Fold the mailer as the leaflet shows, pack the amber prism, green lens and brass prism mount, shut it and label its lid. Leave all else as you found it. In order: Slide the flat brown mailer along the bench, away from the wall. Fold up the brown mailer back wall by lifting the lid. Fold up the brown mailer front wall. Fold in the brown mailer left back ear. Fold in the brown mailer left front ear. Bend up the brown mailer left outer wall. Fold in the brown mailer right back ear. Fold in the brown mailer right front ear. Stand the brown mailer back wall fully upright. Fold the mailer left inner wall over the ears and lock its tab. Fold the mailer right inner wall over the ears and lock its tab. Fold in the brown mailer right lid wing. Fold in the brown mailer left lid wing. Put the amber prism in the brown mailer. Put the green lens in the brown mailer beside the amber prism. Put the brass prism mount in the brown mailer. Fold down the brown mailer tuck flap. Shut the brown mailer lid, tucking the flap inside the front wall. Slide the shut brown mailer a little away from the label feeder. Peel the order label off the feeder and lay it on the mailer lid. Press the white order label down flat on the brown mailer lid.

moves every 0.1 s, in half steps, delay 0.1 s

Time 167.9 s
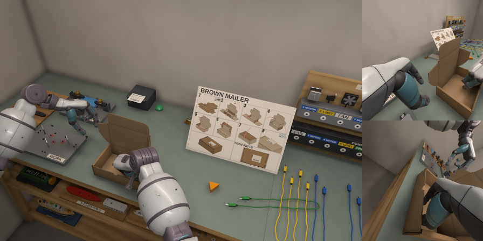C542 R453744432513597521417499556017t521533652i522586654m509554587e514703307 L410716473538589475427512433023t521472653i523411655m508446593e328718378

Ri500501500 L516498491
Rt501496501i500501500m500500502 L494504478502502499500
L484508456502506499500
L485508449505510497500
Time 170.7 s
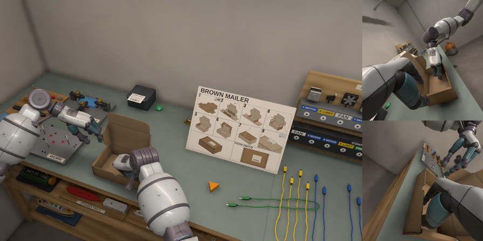C542 R453744432513597521417499555018t520532653i522587654m509554591e514703307 L409716456532595497406532510023t521473653i522412655m508446593e319719376

R503468498 L415476516499492514500
R501426495501500502500 L446482510501496509500
R499396487502500503500t500498500i500501500m500500502
R500396479503500505500
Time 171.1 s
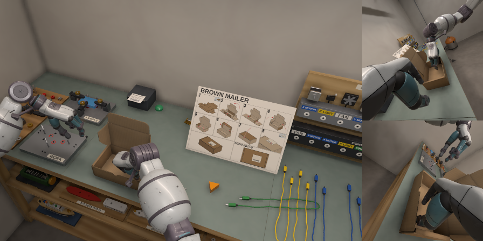C542 R453734431512597521417498555022t521529653i522588655m509554591e517698307 L395712459524597498403525505024t521473653i522411654m508446593e311716377

R502434487
R502480496
hold
R499502503
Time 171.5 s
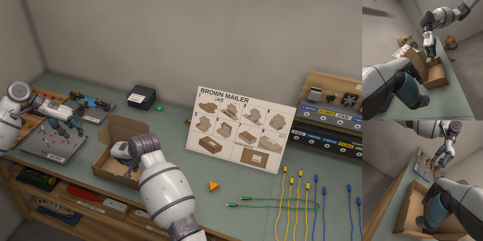C542 R453722429510597522417496555024t521527653i522589655m509554593e518696307 L395712458524597498403524505024t521473653i522411654m508446593e312716377

hold
hold
hold
R500480493502500503500 L499502498
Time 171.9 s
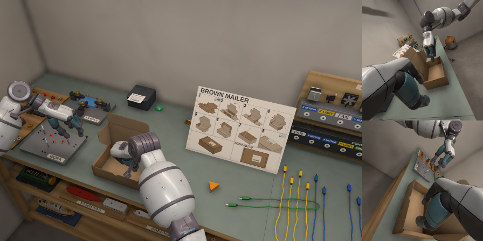C542 R453722429510597522417496555024t521527653i522589655m509554593e518696307 L395712458524597498403524505024t521473653i522411654m508446593e312716377

R500462488503500505500 L498502497
R501468490
R499490494501500502500
hold
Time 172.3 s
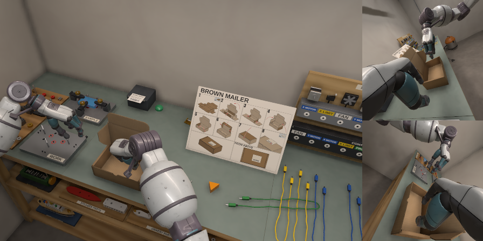C542 R453717427508597524417493555024t521527653i522589655m509554593e520695306 L394712458524597498403524505024t521473653i522411654m508446593e311716377

hold
hold
hold
Rt500499500i500502500
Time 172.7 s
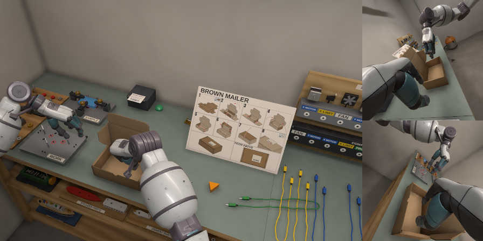C542 R453717427508597524417493555024t521527653i522589655m509554593e520695306 L395712458524597498403524505024t521473653i522411654m508446593e311716377

Rt500490502i501512502m499502513
Rt500476502i502521502m498512538
Rt500469500i505530500m497547556
Rt500470497i506528497m498571545
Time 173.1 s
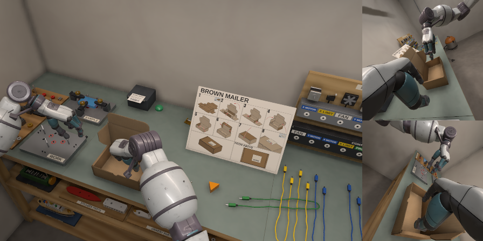C542 R453717427508597524417493555063t521506655i524611657m507567633e520695306 L395712458524597498403524505024t521473653i522411654m508446593e311716377

Rt500480497i505519497m499562522
Rm500534503
Rm500511499
hold
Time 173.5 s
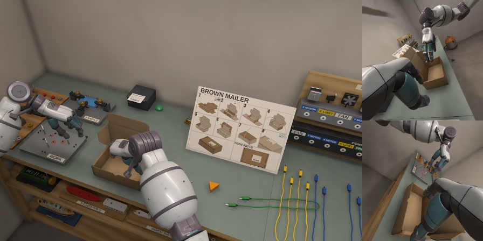C542 R453717427508597524417493555119t521487652i529628654m506629654e520695306 L395712458524597498403524505024t521473653i522411654m508446593e311716377

hold
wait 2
R521456500498502501500t500508501i500498500m500497500
R541414499497504502500t500511501i500494500m500493500
R559398498497506502500t500513501i500492500m500490500
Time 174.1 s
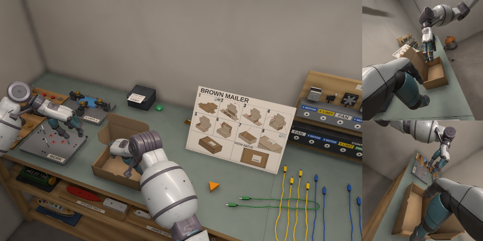C542 R456711427508597523418493556115t521491653i529625655m506628654e522691306 L394712458524597498403524505024t521473653i522411654m508446593e311716377

R568420493497506502500t500511500i501492499m500489500
R579442494495508503500t500511500i501492499m500489500
R590464497490510503500t500511500i500491500m500489500
R604484496489512504500t500511500i500490500m500489500e525472479
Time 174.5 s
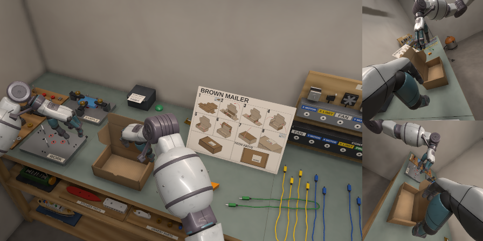C542 R471696426507598520421493561088t521506653i530614654m506614654e526683304 L394712458524597498403524505024t521473653i522411654m508446593e311716377

R611494496491512505500t500511500i500490500m500489500e525476474
R616498493491512505500t500511500i500489500m500489500e522480474
R615502492490512503500t500503500i500489500m500489500e519482480
R618500492490512503500t500501500i500495500m500495500
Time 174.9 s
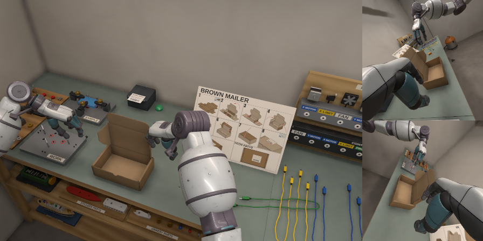C542 R494694424504599512426495567061t521519653i530601655m506601654e531679299 L395712458524597498403524505024t521473653i522411654m508446593e311716377

R614504494490512503500t500501500i500495500m500496500
R606512497492512502500t500503500m500498500
R596530494492512502500t500501500i500499500m500499500
R582550494492510502500t500508499i500494499m500497499
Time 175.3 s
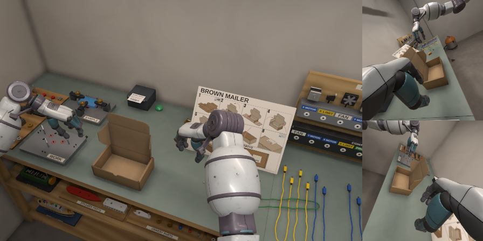C542 R518696423502600505432497574054t521520653i530595655m506595654e533677298 L394712458524597498403524505024t521473653i522411654m508446593e311716377

R567570496t500501500i500499500m500499500
R552590498497504499500t500505500i500496500m500498500e497522490
R545602497497504499500t500498501i500503501m500501501e495526491
R540608498497504499500t500498500i500502500e491530496
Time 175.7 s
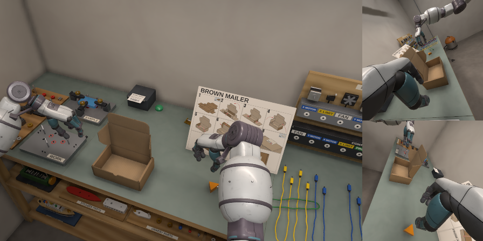C542 R531712422501600502436499577048t521524653i530591654m506593654e532681296 L395712458524597498403524505024t521473653i522411654m508446593e311716377

R536604498498504501500
R522564499
R509522499
hold
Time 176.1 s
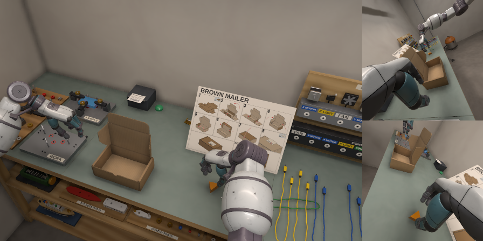C542 R538729422500600500437499578052t521522653i530594654m506594655e530685296 L395712458524597498403524505024t521473653i522411654m508446593e311716377

R497500499499500498500
R498504501
R503526501
R505550501
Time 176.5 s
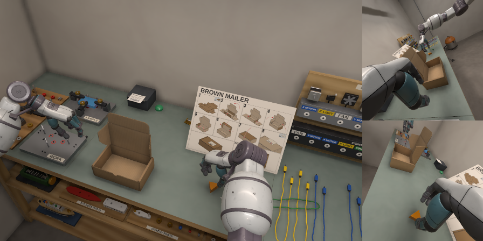C542 R537729422500600500437500578052t521522653i530594654m506594655e530686296 L394712458524597498403524505024t521473653i522411654m508446593e311716377

R505556501
R504546502
R500540500
R499536498
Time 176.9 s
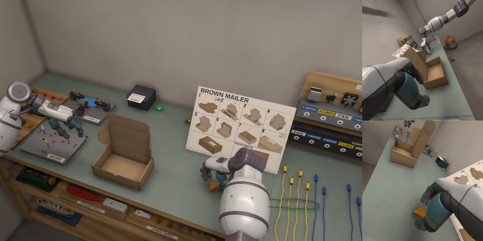C542 R538740422500600500437500578052t521522653i530594654m506594655e528690297 L395712458524597498403524505024t521473653i522411654m508446593e311716377

R500522500500498500500
hold
hold
hold
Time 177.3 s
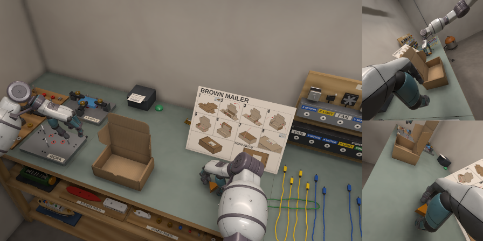C542 R538744422500600500437500577052t521522653i530594654m506594655e527691298 L395712458524597498403524505024t521473653i522411654m508446593e311716377

Rt500502500i500499500m500498500
Rt500505500i500496500m500495500
Rm500495500
Rt500504500i500496500m500495500
Rt500504500i500496500m500495500
